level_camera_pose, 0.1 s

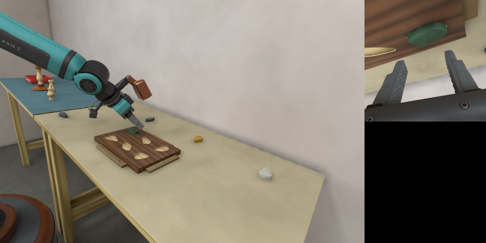R -149 270 684, 53 76 37, -58 0 82, 53. Camera 327, 3 34 94, 100 -9 0
R463567421553576537442500582053

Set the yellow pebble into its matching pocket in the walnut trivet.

R476564421553575541439500580053
